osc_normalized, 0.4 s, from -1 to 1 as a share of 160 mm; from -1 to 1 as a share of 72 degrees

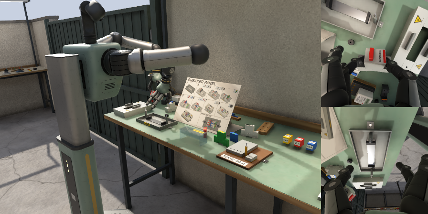R 421 -106 151, -2 31 -95, -100 -3 1, 104, tips 0 -62 145, 23 102 129, 0 60 147, -23 102 129. L 567 111 154, -21 -4 -98, -20 98 0, 38, tips 0 29 144, 23 -79 145, 0 -26 146, -23 -79 145. Base. Camera -629 -1232 603, 65 70 -29, 72 -69 -6

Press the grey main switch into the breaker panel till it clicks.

[0.000, 0.000, 0.000, 0.000, 0.000, 0.000, -0.65, 0.000, 0.000, 0.000, 0.000, 0.000, 0.000, 0.000, 0.000, 0.000, 0.000, 0.000, 0.000, -0.146, -0.101, 0.000, -0.041, 0.118, 0.195, 0.64, 0.000, 0.000, 0.000, 0.000, 0.000, 0.000, 0.000, 0.000, 0.000, 0.000, 0.000, 0.000, 0.000, 0.000, 0.000]
